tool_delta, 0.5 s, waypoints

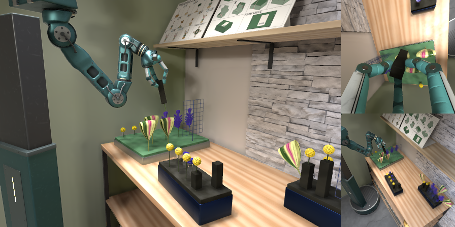R -51 90 1134, 38 92 7, -91 36 19, 27, tips 0 -20 152, 22 13 152, -17 10 152. Base. Camera 489, 0 21 98, 100 -1 0

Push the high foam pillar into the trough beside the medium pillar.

R678429563487522566485t500509496i485493493m512493494 B500500500
